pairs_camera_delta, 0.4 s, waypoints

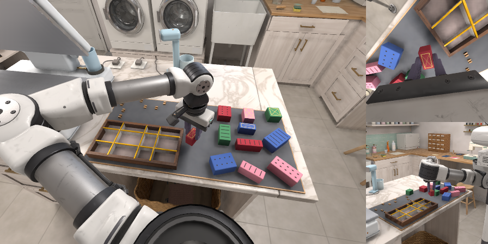R 34 40 592, 0 66 76, -82 -44 38, 29. Base. Head 9 49. Camera 1451, 0 -66 -75

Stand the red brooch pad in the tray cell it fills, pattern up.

position x=-90 y=-30 z=+26 rotation rx=-0.1 ry=+24.1 rz=+27.6 grip=-29 | base forward=+0 left=+0 turn_left=+0.0 | head pan=-0.2 tilt=+0.0
